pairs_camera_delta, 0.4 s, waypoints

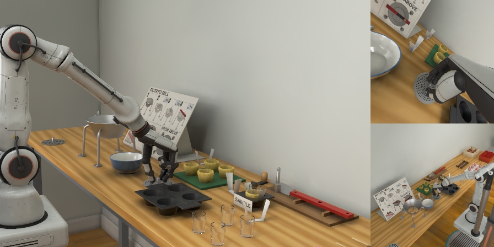R -97 192 1783, -2 98 20, 84 -9 54, 22, tips 22 45 176, 34 88 178, 9 88 177, -14 57 93, -30 55 84. Base. Camera 576, 2 -98 -20

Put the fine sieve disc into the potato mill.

position x=+0 y=-1 z=+0 rotation rx=+0.1 ry=+0.1 rz=-0.1 grip=-8 thumb thumb_x=+0 thumb_y=+4 thumb_z=+0 index index_x=+0 index_y=-3 index_z=+0 middle middle_x=+0 middle_y=-4 middle_z=+0 ring ring_x=+0 ring_y=+1 ring_z=+0 little little_x=+0 little_y=+0 little_z=+0
